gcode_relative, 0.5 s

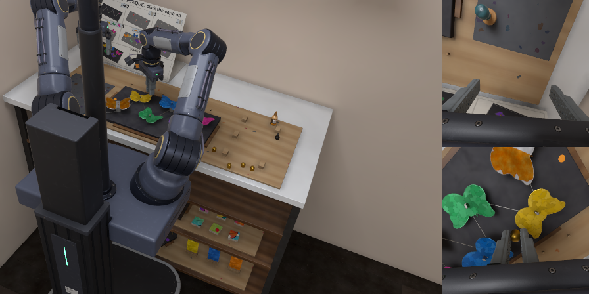R 477 95 943, -1 0 -100, 58 81 0, 15. L 578 402 982, 0 0 -100, -18 98 0, 108. Base. Camera -795 -530 1905, 74 18 -65, 34 -93 13

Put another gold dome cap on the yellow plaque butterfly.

T1 G91 G1 X7.5 Y37.0 Z-24.6 A0.0 B0.0 C0.0 S0.0
T2 G91 G1 X0.0 Y-0.1 Z0.1
